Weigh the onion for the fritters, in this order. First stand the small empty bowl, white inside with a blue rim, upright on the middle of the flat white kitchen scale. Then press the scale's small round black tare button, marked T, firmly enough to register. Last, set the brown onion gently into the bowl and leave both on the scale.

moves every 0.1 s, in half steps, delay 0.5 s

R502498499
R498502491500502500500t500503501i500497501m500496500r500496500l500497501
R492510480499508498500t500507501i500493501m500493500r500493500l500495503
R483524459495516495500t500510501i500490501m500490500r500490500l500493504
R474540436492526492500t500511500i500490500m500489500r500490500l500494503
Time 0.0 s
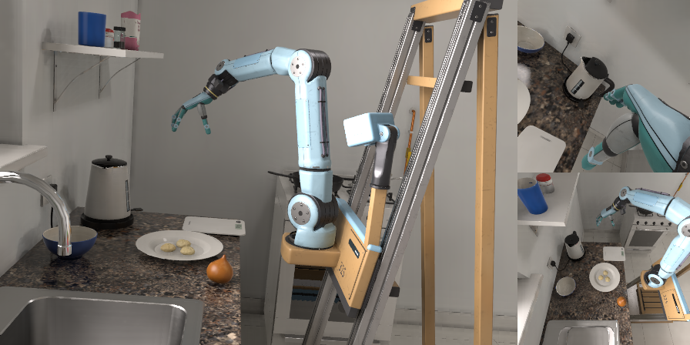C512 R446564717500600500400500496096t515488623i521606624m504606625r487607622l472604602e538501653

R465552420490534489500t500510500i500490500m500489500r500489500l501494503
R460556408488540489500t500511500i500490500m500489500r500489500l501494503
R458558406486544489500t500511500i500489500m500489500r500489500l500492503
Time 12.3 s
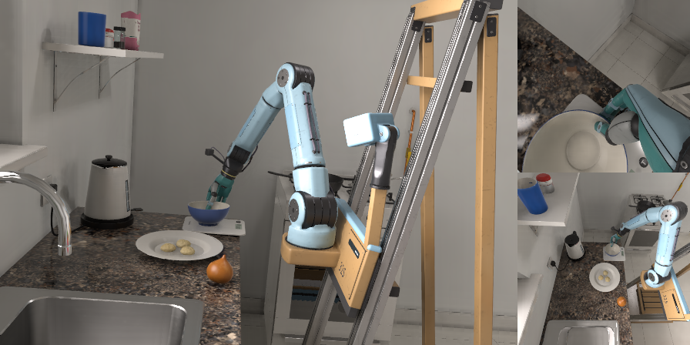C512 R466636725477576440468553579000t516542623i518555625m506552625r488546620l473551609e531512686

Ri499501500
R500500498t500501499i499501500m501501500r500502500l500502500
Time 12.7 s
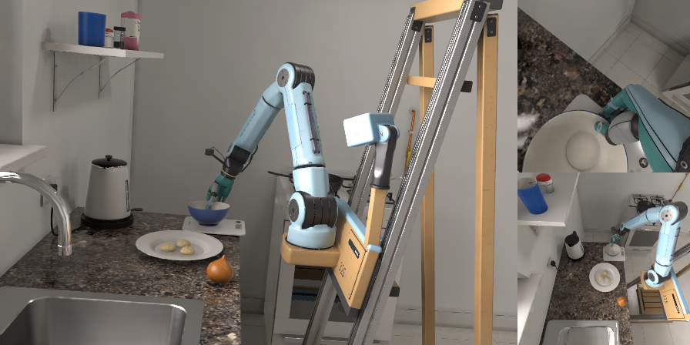C512 R466636725477577440468552579000t516541623i519555625m505553625r488546620l473551609e531512686

Rt499491500i501509500m500508500r500511501l500508500
R502496500t499496500i502503500m499503500r500508501l500506500
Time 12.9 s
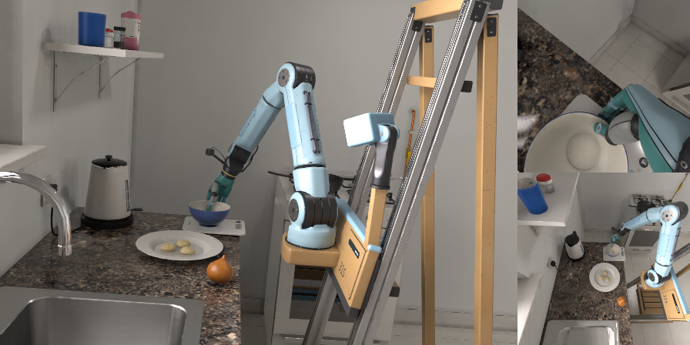C512 R466636725477577440468552579001t516539624i518555625m505553625r488547620l473551609e531512686

R501484502t499496501i501504501m499504500r500509501l500507500
R498468508t500496501i501505501m499505500r500509501l500508500
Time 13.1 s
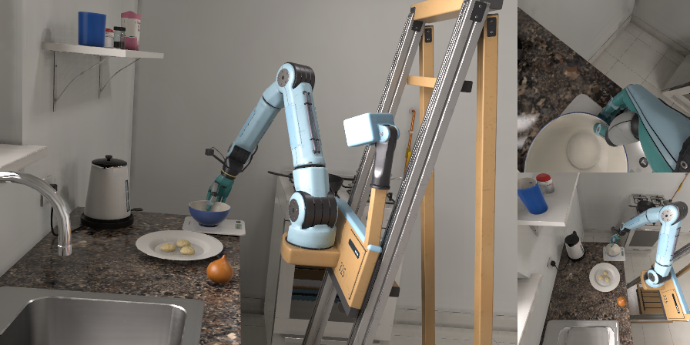C512 R466636725477577440468552579002t516538624i518556625m506554625r488548620l473552609e531512686

R494440517t500493501i501508500m499509500r500510501l500509500
R494416523500498498500t500494500r500508501l500508500
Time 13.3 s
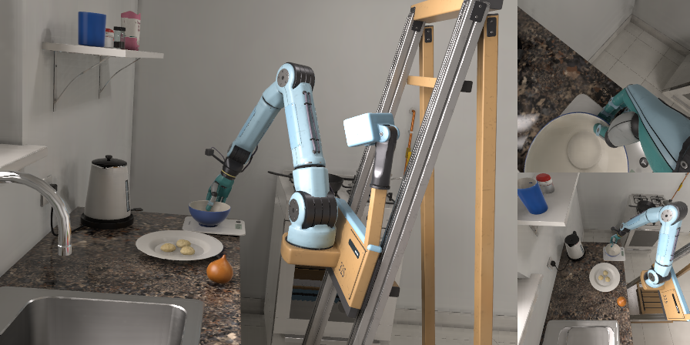C512 R466637725477577440468552579005t516537623i518558625m506556625r488551620l473555609e531512686

R505396522504494491500i501503500
R526390512506490483500
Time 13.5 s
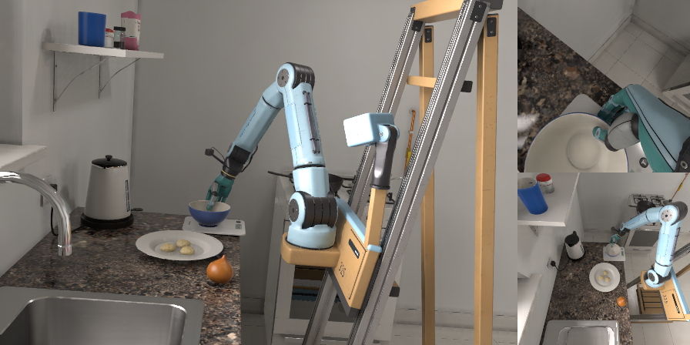C512 R466636725477577440468552579013t516532624i519561625m505560625r488557621l473560609e531512686

R560412488510484476500t500499500
R593444464511482472500
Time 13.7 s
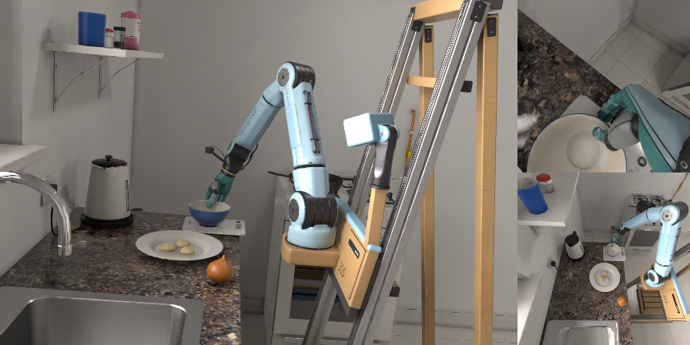C512 R465634726477577440468552579019t515530624i519564626m505563625r488563621l473565609e531512685

R612470444512482468500
R619484440512482468500
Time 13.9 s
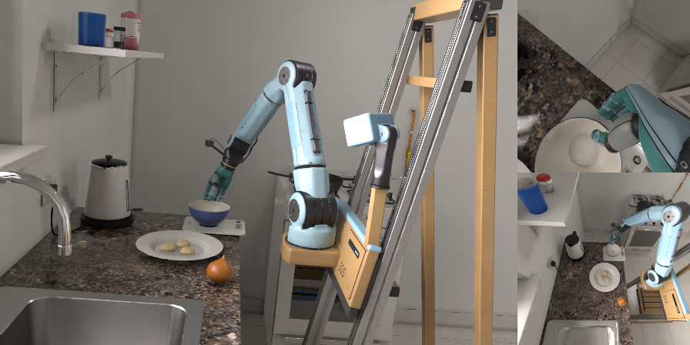C512 R465627728478577440468552579027t515526624i520569625m504568625r488568622l473570609e531510682

R618488437511482470500
R610492442508482473500
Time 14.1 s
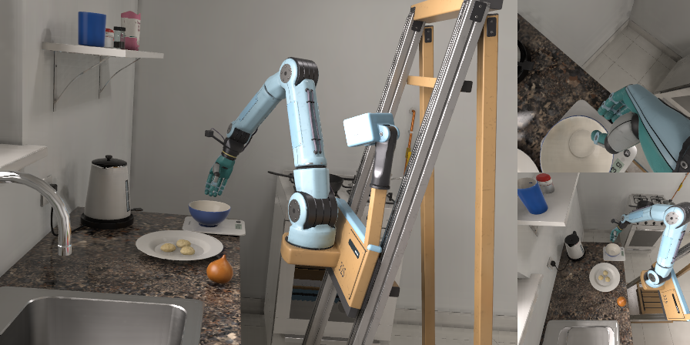C512 R467618729484579441468552579029t515525624i521569625m504569625r488569622l473571609e532508676

R589494453507486479500
R566496464504490484500
